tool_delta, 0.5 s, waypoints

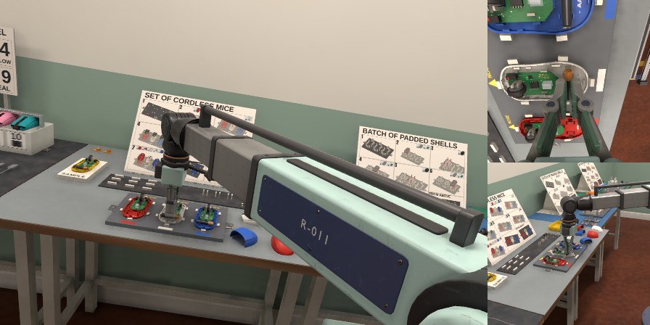R -123 435 785, 0 100 0, -1 0 -100, 5. Camera 1275, 5 33 94, 99 -16 0

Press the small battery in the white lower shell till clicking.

R500500505500500500497
